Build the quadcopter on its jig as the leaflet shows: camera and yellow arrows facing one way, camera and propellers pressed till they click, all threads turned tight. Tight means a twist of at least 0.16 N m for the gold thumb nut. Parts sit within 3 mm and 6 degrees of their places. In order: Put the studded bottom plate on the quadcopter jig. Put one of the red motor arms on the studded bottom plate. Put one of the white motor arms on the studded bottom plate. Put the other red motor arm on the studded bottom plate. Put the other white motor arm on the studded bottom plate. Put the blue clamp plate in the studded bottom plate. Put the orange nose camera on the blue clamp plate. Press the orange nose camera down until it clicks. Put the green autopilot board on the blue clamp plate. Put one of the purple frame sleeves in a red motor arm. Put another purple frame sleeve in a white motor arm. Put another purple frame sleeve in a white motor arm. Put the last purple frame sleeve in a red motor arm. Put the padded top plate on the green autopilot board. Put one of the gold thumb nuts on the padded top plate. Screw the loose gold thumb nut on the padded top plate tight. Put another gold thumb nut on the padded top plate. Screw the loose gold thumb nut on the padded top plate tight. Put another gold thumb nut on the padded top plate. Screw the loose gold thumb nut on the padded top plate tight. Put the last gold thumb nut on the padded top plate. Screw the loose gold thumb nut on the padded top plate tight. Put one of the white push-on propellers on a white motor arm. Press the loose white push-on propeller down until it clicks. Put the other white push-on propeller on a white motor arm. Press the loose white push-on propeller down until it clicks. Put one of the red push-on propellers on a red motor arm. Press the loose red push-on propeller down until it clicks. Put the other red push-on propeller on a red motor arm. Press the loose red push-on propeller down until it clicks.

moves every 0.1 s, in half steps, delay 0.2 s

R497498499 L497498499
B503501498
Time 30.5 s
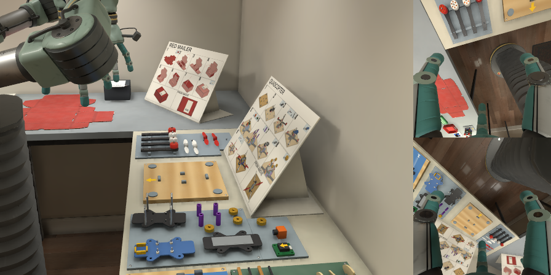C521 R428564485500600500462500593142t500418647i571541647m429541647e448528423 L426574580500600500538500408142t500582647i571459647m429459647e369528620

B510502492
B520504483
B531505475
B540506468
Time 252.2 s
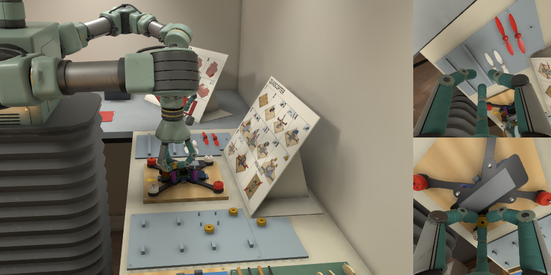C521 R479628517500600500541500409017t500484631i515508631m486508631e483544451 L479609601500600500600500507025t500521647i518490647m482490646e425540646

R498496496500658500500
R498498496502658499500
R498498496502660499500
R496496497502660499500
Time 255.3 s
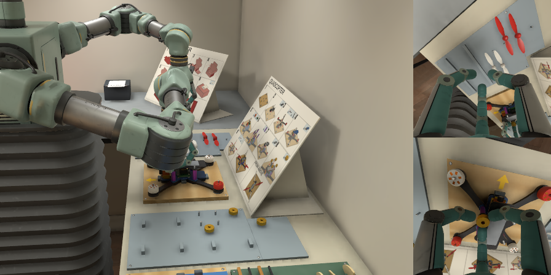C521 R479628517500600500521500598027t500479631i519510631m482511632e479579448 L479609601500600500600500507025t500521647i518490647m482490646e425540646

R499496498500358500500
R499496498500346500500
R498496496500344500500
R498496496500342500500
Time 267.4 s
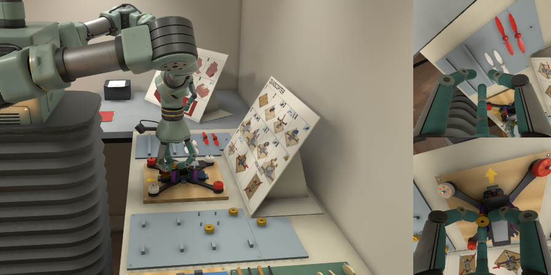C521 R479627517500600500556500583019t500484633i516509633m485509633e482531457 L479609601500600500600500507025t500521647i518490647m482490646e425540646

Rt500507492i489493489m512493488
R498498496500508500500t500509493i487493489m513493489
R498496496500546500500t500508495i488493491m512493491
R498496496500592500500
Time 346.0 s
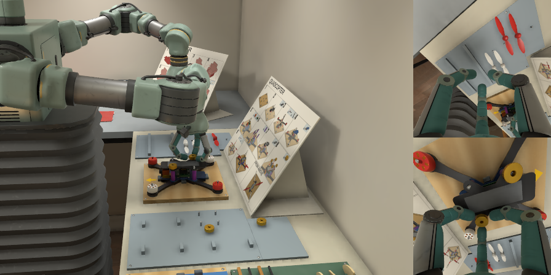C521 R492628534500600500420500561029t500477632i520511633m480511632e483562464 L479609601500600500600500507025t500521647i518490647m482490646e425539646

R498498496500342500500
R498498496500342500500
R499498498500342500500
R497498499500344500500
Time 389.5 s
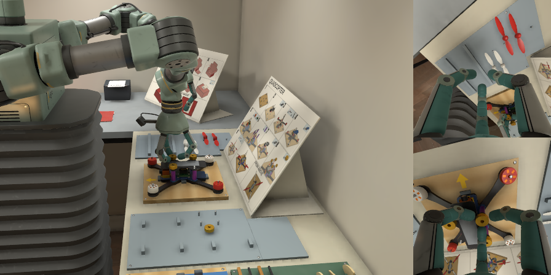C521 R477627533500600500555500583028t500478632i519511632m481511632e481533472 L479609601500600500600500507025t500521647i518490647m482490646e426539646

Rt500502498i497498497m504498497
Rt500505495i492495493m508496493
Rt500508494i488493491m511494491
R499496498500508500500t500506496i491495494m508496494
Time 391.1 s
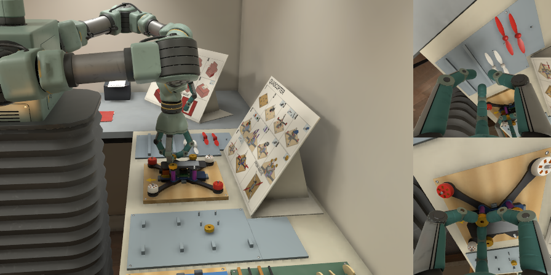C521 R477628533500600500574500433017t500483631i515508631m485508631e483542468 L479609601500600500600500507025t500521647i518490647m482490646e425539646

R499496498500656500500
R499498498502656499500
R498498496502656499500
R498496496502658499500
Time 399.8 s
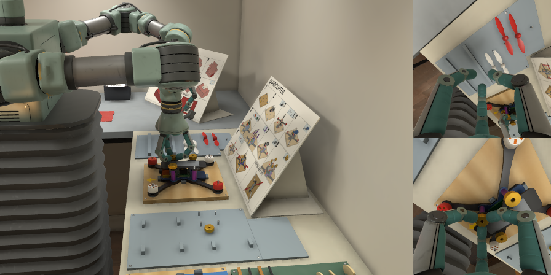C521 R477628533500600500531500405017t500483631i515508632m486508631e484545466 L479609601500600500600500507025t500521647i518490647m482490646e425539646

R499496498502656499500
R499498498502656499500
R498498496500656500500
R498498496500658500500e498550492
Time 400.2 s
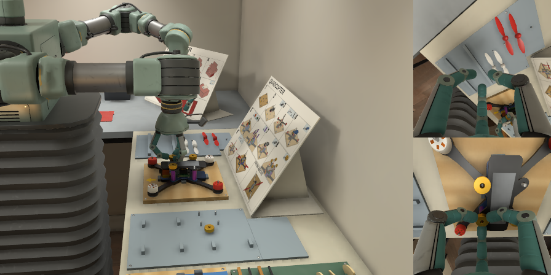C521 R477628533500600500449500414017t500483631i515508632m486508631e484551465 L479609601500600500600500507025t500521647i518490647m482490646e425539646

R498496496500658500500t500508495i489493491m509494493
R498496496500658500500i487493490m511493492
R498496496500658500500t500509494
R498496496500658500500m510492492
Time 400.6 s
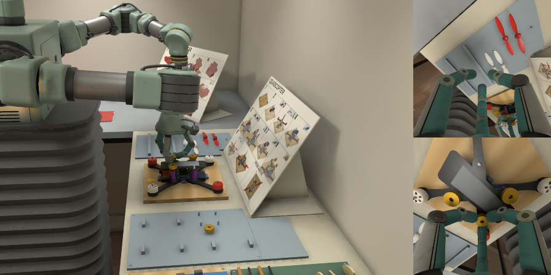C521 R477628533500600500402500480017t500483631i515508632m486509631e484558463 L479609601500600500600500507025t500521647i518490647m482490646e426539646

R498496496500652500500m509490492
R498498496500626500500
R498498496500596500500i485497491m508488492
R498496496500570500500
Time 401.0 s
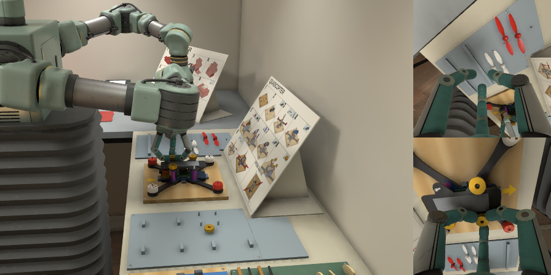C521 R477628533500600500420500560018t500483631i516505632m488511631e483565463 L479609601500600500600500507025t500521647i518490647m482490646e426539646

R498498496500500500500i484499491m507486492
hold
R499498498i484500491m507484491
hold
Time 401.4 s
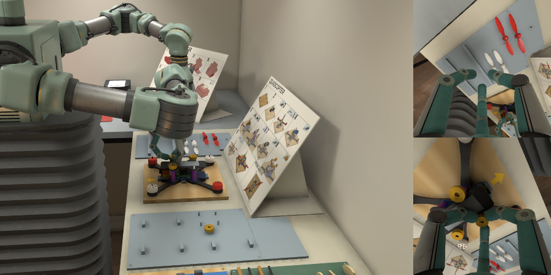C521 R477628533500600500452500588018t500483631i516504631m488513631e482569463 L479609601500600500600500507025t500521647i518490647m482490646e426539646

hold
R500498500500502500500
R500498500500518500500t500510494i484498490m510483489
R500498500500536500500i484498489m511483488
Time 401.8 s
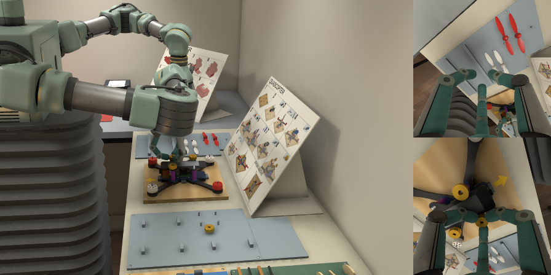C521 R477628533500600500442500581017t500483631i515506631m486511632e482568463 L478609601500600500600500507025t500521647i518490647m482490646e426539646

R500498500500552500500i483499489m511482488
R500498500502560499500
R499498498502564499500
R499498498502562499500
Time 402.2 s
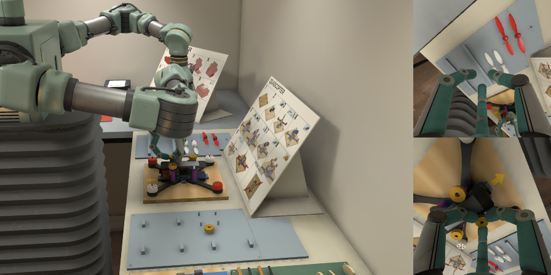C521 R477628533500600500453500588017t500483631i515506631m485510632e482569463 L479609601500600500600500507025t500521647i518490647m482490646e426539646

R499498498500552500500
R499498498500488500500
Rt500510493i482500489m511483488
hold
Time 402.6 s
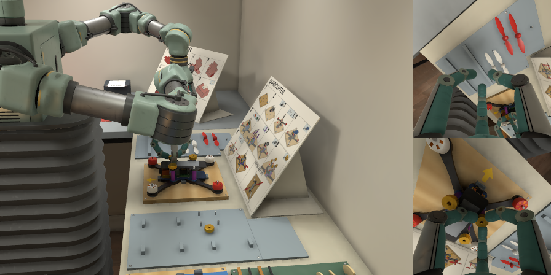C521 R477628533500600500484500599017t500483631i515506631m485509632e481573463 L479609601500600500600500507025t500521647i518490647m482490646e426539646

hold
R501498497t500511493i486497491
R499498498500502500500
R499498498500502500500
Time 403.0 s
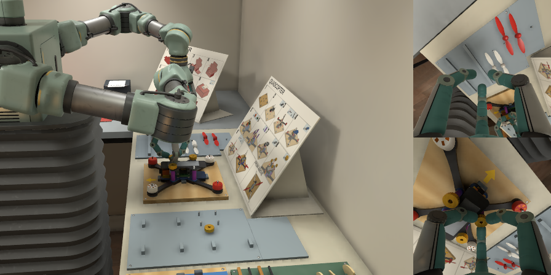C521 R476628533500600500472500596017t500483631i512509631m483508632e482571463 L478609601500600500600500507025t500521647i518490647m482490646e426539646

hold
hold
Rt500509495i490497494m510489491
Rt500503498i496499498m504496497
Rt500499500i501500500m499500500
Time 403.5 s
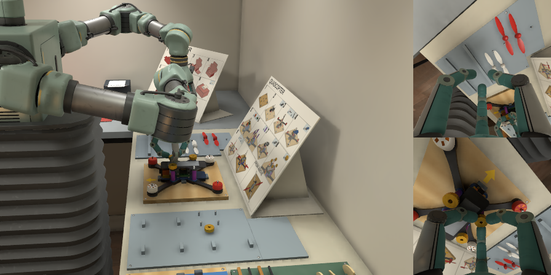C521 R476628533500600500472500596017t500483631i512509631m484508632e482571463 L479609601500600500600500507025t500521647i518490647m482490646e426539646

Rt500498500i502501500m498501500
Rt500496500i503502500m497501500
Rt500496500i503502500m497502500
Ri502502500
Ri503502500
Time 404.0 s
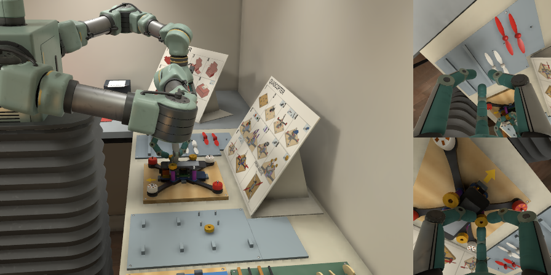C521 R477628533500600500472500596023t500479632i515510631m481509632e482571463 L479609601500600500600500507025t500521647i518490647m482490646e426539646

R498494496t500498501i505502501m498502501
R501484493500496500500t500498501i505501501m499502500
R505470484500490500500t500498501
R513468461500472500500
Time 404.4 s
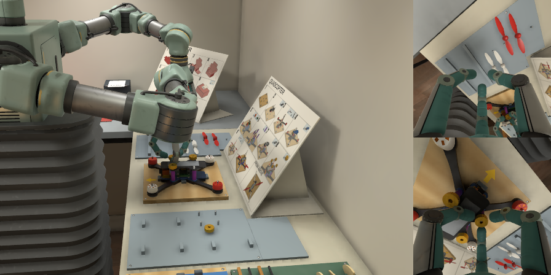C521 R477628533500600500472500596030t500477632i519513632m479511632e482571463 L479609601500600500600500507025t500521647i518490647m482490646e425539646

R523472433500454500500t500499500
R534484404502434499500
R542494381502420499500
R547502369500412500500
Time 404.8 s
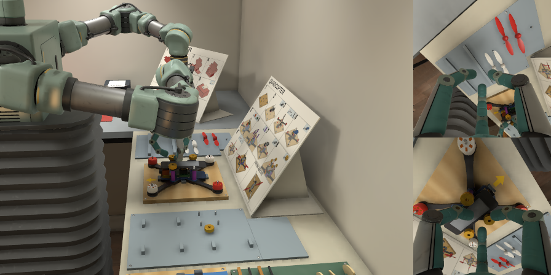C521 R479624527500600500458500591033t500475632i521513632m479512632e482567458 L479609601500600500600500507025t500521647i518490647m482490646e425539646

R549508364500408500500
R549512364500406500500
R549514364499404498500
R549518364499404498500
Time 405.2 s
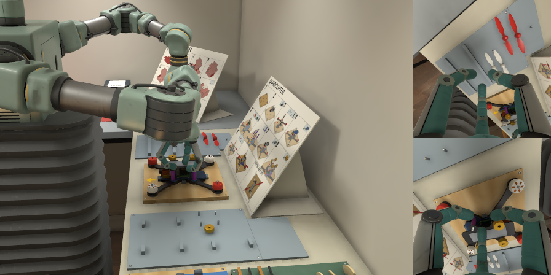C521 R487624507500600500422500562033t500475632i521513632m479512632e481562440 L479609601500600500600500507025t500521647i518490647m482490646e425539646

R549520364499406498500
R549524364500406500500
R548524367500408500500
R544526376500412500500
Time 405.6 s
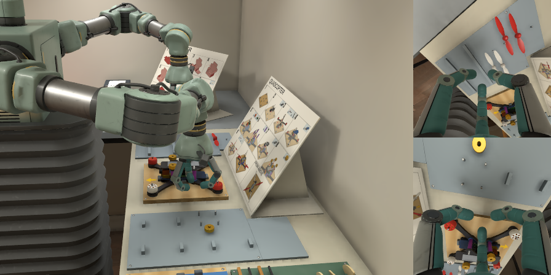C521 R494627486500600500401500516033t500475632i521513632m479512632e475557421 L479609601500600500600500507025t500521647i518490647m482490646e425539646

R540526389499420498500
R532524412499438498500
R523522437499454498500
R514514463499474498500
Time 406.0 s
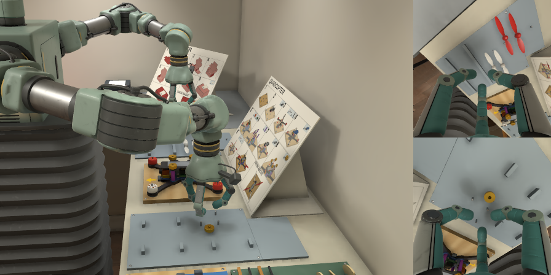C521 R502632467500600501405500470033t500475632i521513632m479512632e468555409 L479609601500600500600500507025t500521647i518490647m482490646e425539646

hold
hold
hold
hold
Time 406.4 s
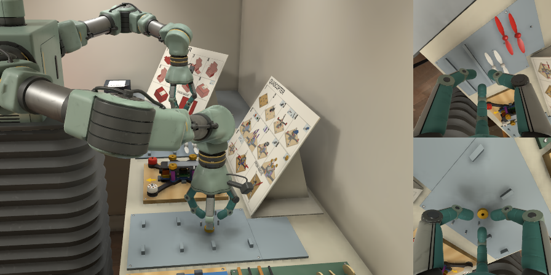C521 R504634461500600500410501456033t500475632i521513632m479512632e466555405 L479609601500600500600500507025t500521647i518490647m482490646e425539646

hold
hold
hold
R496498502
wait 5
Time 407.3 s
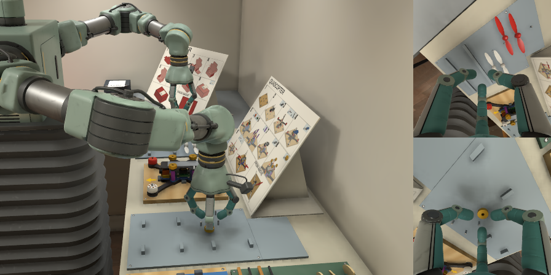C521 R504635461501600500410501456033t500475632i521513632m479512632e466555405 L479609601500600500600500507025t500521647i518490647m482490646e425539646

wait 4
R496512500
R496528500499500503500
R494538501
R496536500
R497524499500500500500
R497512499
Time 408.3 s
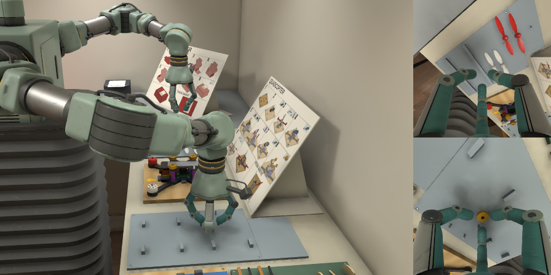C521 R504639461499600500410499456033t500475632i521513632m479512632e466557406 L479609601500600500600500507025t500521647i518490647m482490646e425539646

hold
R498500501t500505501i497498501m502498501
Rt500512500i490494500m509494500
Rt500512500i490494500m509494501
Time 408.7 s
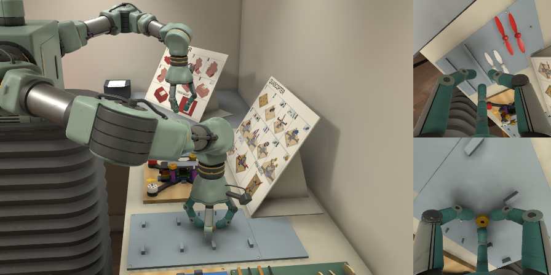C521 R503641461499600500410500456033t500475632i521513632m480513632e466559406 L479609601500600500600500507025t500521647i518490647m482490646e425539646

Rt500507500m507495500
Rt500499498i498498497m502498497
Rt500502495i494496493m506495493
Rt500505494i490494491m509493491
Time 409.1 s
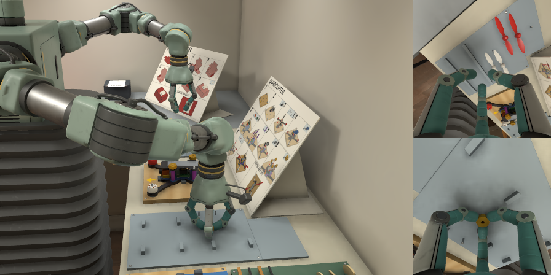C521 R503641461500600500410500456019t500484634i515509634m485510634e466559406 L479609601500600500600500507025t500521647i518490647m482490646e425539646

Rm508494494
Ri492496495
hold
hold
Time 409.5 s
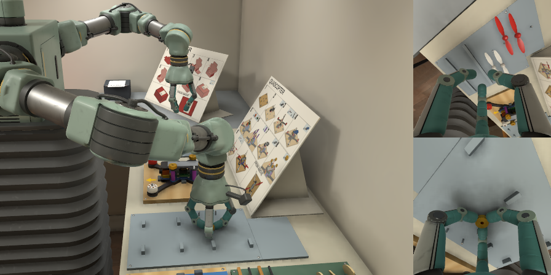C521 R504641461499600500410500456017t500483631i515508631m486509631e466559406 L479609601500600500600500507025t500521647i518490647m482490646e425539646

R498480501
R499466503500496500500
R495458512500480500500
R493462524500458500500t500503499i495498498m504497498
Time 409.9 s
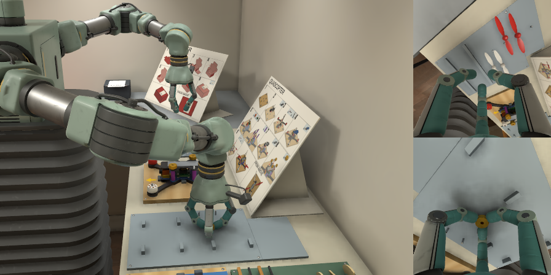C521 R504640462500600500410500456017t500483631i515508631m485509631e466559406 L479609601500600500600500507025t500521647i518490647m482490646e425539646

R489468542500430500500
R488470557500406500500
R485472568500388500500t500503498i495498497m505497497
R484474575500378500500i494497496m506497496
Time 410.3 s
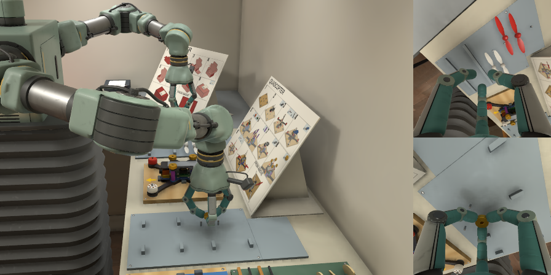C521 R503635466500600500423500436018t500483632i515508632m485509632e467555407 L479609601500600500600500507025t500521647i518490647m482490646e425539646

R482476576502374499500t500504497i493497496m507496496
R482476576502372499500t500505497i492496495m508495495
R484476575502370499500t500506497
R485478577500370500500
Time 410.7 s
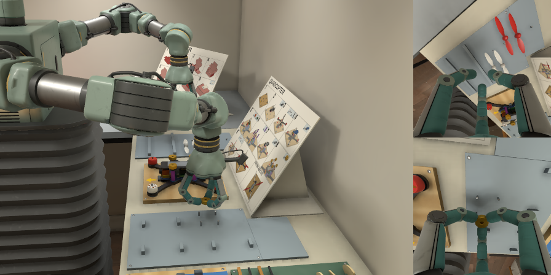C521 R501631477500600500477500403018t500483631i514508631m485509631e472550415 L479609601500600500600500507025t500521647i518490647m482490646e425539646

R483478578500370500500
R483480578500372500500m508495494
R482480576502372499500
R482480576502372499500
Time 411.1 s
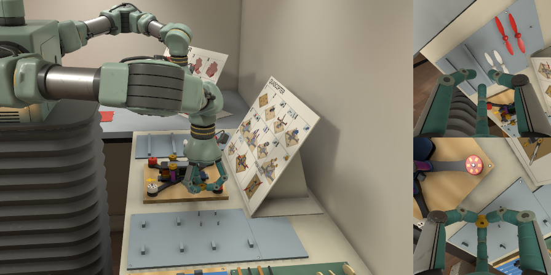C521 R498628489500600500545500411018t500483631i514508631m485508631e477545425 L479609601500600500600500507025t500521647i518490647m482490646e425539646

R484482575502370499500
R484482575500370500500
R485484577500370500500
R482486576500372500500
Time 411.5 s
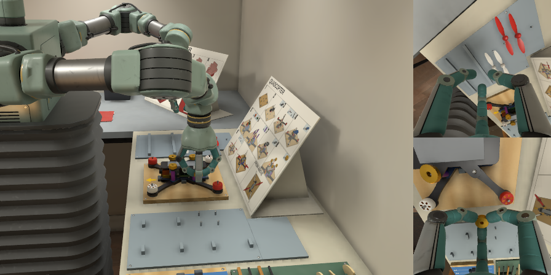C521 R496625501500600500592500460017t500483632i514508631m485508631e480541436 L479609601500600500600500507025t500521647i518490647m482490646e425539646

R484488570500380500500
R485492561502392499500
R489500547502418499500
R492506532502442499500
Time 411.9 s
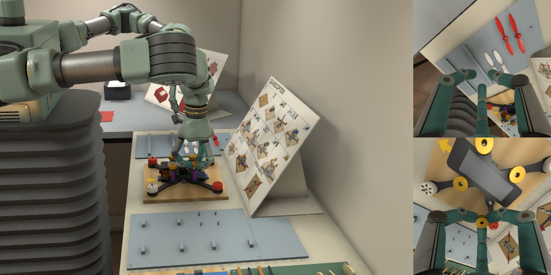C521 R494624513500600500596500526017t500483632i514508631m485508631e482537448 L479609601500600500600500507025t500521647i518490647m482490646e425539646

R493508517500468500500t500504497i494496496m506497496
R497504506500484500500t500503498i496497498m505498498
hold
hold
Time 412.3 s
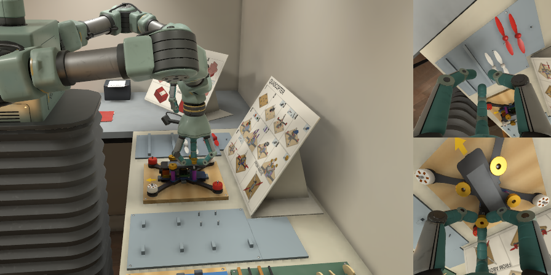C521 R493625519500600500583500556018t500483631i514508631m485509631e483536454 L479609601500600500600500507025t500521647i518490647m482490646e425539646

Ri495497497m505497497
hold
hold
hold
R498498496
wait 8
R497500499
R498502501499500498500
R498504501
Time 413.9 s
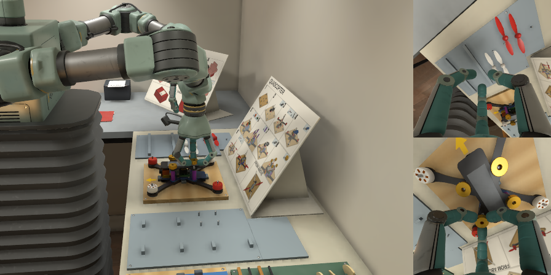C521 R493625519500600500582500557018t500483632i515508632m485509631e483537455 L479609601500600500600500507025t500521647i518490647m482490646e425539646

R499506498
R498508496
R498510496
R498510496
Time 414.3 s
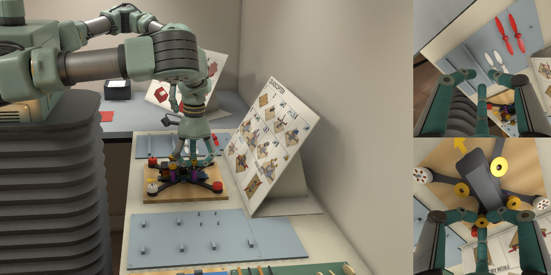C521 R493626519501600500582500557018t500483632i515508632m485509631e483537456 L479609601500600500600500507025t500521647i518490647m482490646e425539646

R499508498
hold
Rm504496497
hold
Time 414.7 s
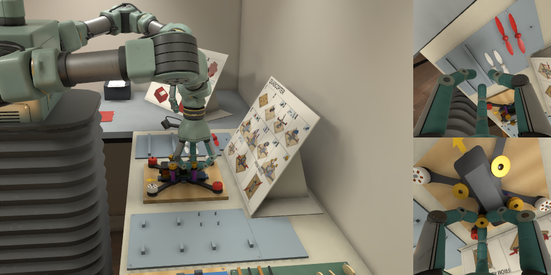C521 R493628519500600500582500557018t500483631i515508632m485509631e483538456 L479609601500600500600500507025t500521647i518490647m482490646e425539646

hold
R498498496500546500500t500504498i493497496m506496496
R498498496500592500500t500505497i492496495m507495495
R498498496500634500500t500506497i491496494m508495494
R496498497500648500500t500506496i490495493m509494494
